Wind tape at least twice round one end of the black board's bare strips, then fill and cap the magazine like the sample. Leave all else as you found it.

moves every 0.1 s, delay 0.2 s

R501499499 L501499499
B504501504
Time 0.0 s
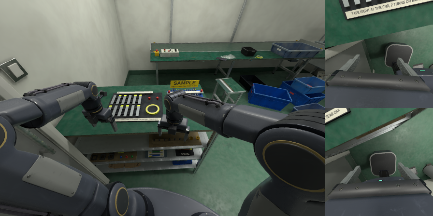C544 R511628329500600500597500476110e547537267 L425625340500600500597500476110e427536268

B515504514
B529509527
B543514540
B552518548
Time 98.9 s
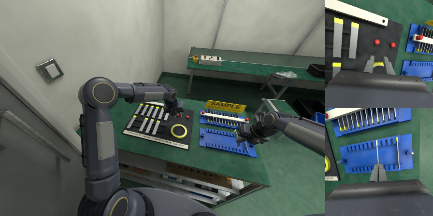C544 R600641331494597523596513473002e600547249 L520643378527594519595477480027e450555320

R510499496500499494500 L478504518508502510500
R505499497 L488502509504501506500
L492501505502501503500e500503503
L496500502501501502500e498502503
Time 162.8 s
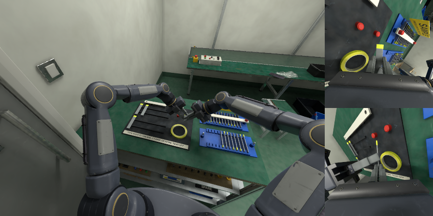C544 R532633363435574516561564453002e599564285 L534637370565575485576437513019e444564327

L499499499500500500500
R500499499
hold
R502500499 L499499499
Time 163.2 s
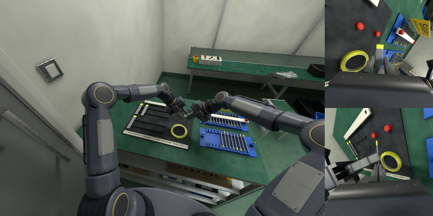C544 R532633363435574516561564453002e599564285 L534637370564575484576437513027e444564328

R509505494502500497500 L491495502501500501500
R520509488503499492500 L481492506504501502500
R537511478505497483500 L465497515510502507500
R551509469507495474500 L452506523515503511500
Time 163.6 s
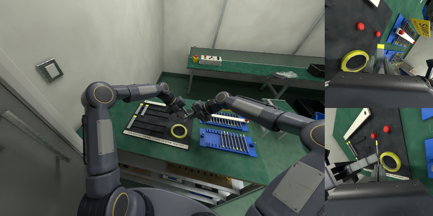C544 R533634362436575516562563454002e600564284 L533636370564575484577437513027e443564327

R559508464508493469500e490467461 L443510529517503514500
R559507463507492467500e488471463 L442511530517503515500
R559508464505492468500 L441511531517504516500
R554506466503492470500 L440510531517505517500
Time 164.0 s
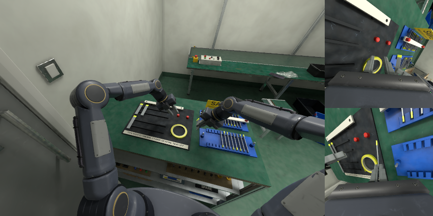C544 R552638352461590521582544464002e598553272 L515638379553585497585447499027e439560323

R542504474501494477500 L440510531517505518500
R527501483500496484500 L442509529516505518500
R516501490500498491500 L446509527514504517500
R508500494500499495500 L452507524512504515500
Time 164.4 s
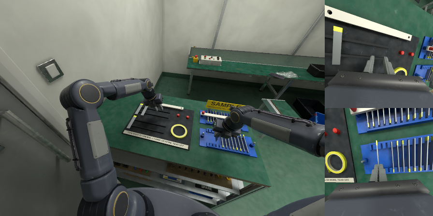C544 R574641339496597523596510475002e593544259 L491642392532593516594470483027e437557320

R503500496 L464505518509503512500
R502499498500499499500 L476503511506502508500
L488501505503501505500
L493500503
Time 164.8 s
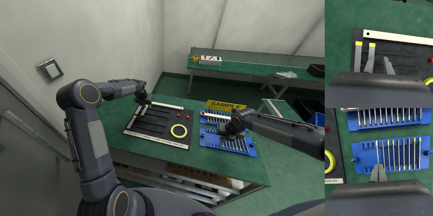C544 R578642336505597523597501477002e591543257 L471646402514594530597494474027e436556319

L497499501501500501500
L497500500
L499499499
hold
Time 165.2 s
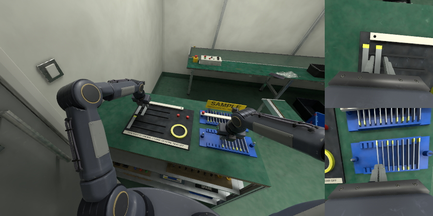C544 R579642336505597523597500478002e591543257 L467646404510594533596499473027e436557319

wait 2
R500505499
R499510499
R499514500
R500515500
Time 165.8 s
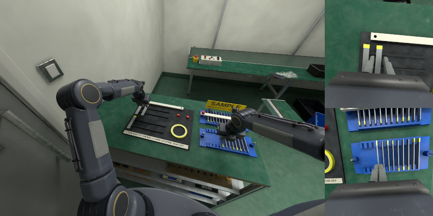C544 R579642336505597523597500477002e592543258 L467646404510594533596500473027e436556319

R501514501499500500500
R501512502
R501508503
R501506502 L500501499
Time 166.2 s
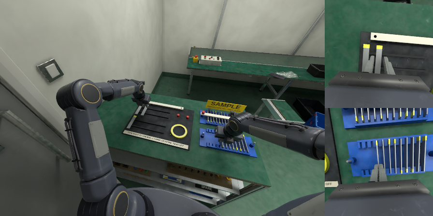C544 R578648336505597523597501477002e593545262 L467646404510594533596500473027e436556319

R500505501503501499500 L500507499
R500505499506501498500 L500514499500500501500
R500505498507500498500 L499517499e499508508
R500504498507500499510 L500515499500500500473
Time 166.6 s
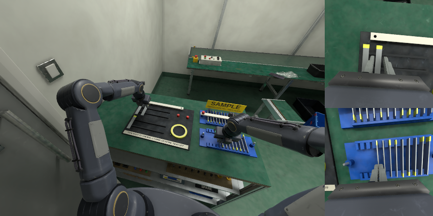C544 R579651338505597522597500477002e593546264 L467647404510594533596500473027e436557319

R499503498504500499507 L500509499
hold
hold
hold
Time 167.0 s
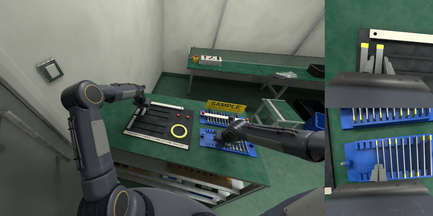C544 R579654337508595532597500477002e591545263 L467654404509594533596500473027e436559322

hold
R500497499 L500497499
R500488499 L501488498
R498477500500500501507 L506478495499499498500
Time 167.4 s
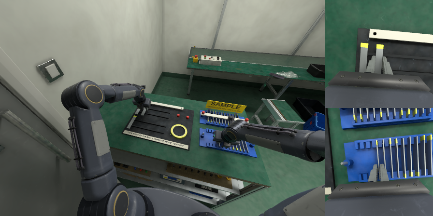C544 R579654337508595531597500477008e591545264 L467654404509594533596500473019e436559322

R488469506500501506500 L523476486494497491500
R475469513499503512500 L542480477488496484500
R460475522498504519500 L555486470484495480500
R449481528497505524500e511514522 L562489466482494478500
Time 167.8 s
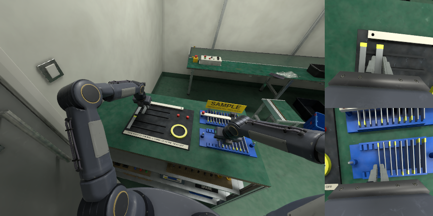C544 R577646338505595531597503476008e591543259 L471647402513594530597494475019e436557319

R444485529495506525500e512519530 L563490465480494478500
R444485529494506525500 L562489465479494478500
R444485529493505526500 L559489467479495480500
R445484529493505525500 L554490469480496483500
